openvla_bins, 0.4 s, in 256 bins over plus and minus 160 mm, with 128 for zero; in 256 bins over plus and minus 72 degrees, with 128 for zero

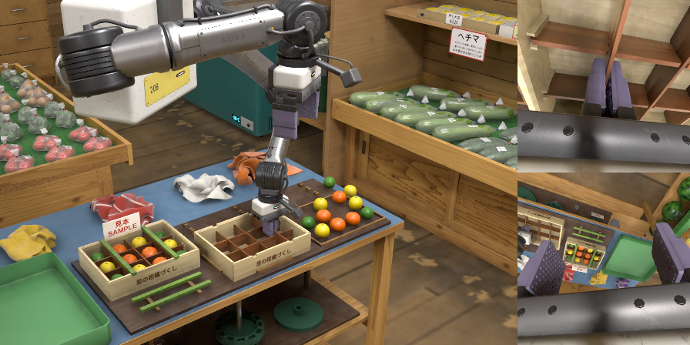R 66 -90 1129, 0 90 43, -40 40 -82, 94. L 33 165 1872, 0 90 44, -81 26 -53, 3. Base. Camera 1019, 0 -90 -44

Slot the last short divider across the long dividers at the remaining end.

128 128 128 128 128 128 255 128 134 130 128 128 128 41 128 128 128
